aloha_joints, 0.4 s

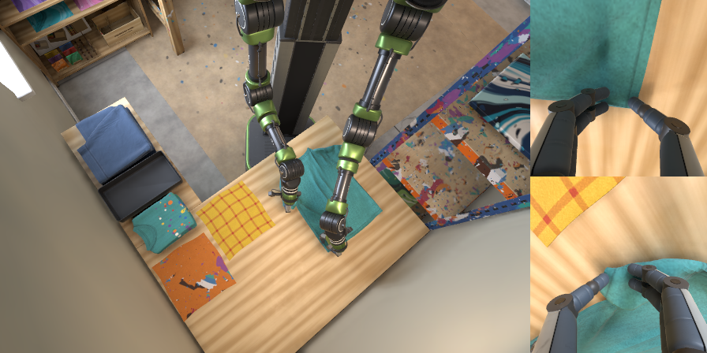R joints -22 1 92 -14 -55 -158, 513 -72 29, 0 0 -100, -100 -7 0, 26, tips 0 -22 145, 12 21 147, -12 21 147. L joints -15 37 38 -38 -53 -114, 700 107 28, 0 0 -100, 83 56 0, 26, tips 0 22 146, 12 -21 147, -12 -21 147. Torso joints 705. Base. Camera 826 -263 1399, -30 7 -95, 1 100 7
[-0.268, 0.654, 0.663, -0.657, -0.927, -1.987, 0.20, 0.000, 0.022, 0.146, 0.012, -0.021, 0.147, -0.012, -0.021, 0.147, -0.381, 0.014, 1.602, -0.248, -0.952, -2.751, 0.20, 0.000, -0.022, 0.145, 0.012, 0.021, 0.147, -0.012, 0.021, 0.147, 0.705, 0.000, 0.000, 0.000]

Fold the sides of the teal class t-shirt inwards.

[-0.267, 0.665, 0.628, -0.668, -0.908, -1.969, 0.20, 0.000, 0.022, 0.146, 0.012, -0.021, 0.147, -0.012, -0.021, 0.147, -0.382, 0.015, 1.585, -0.252, -0.937, -2.744, 0.21, 0.000, -0.022, 0.145, 0.012, 0.021, 0.147, -0.012, 0.021, 0.147, 0.705, 0.000, 0.000, 0.000]
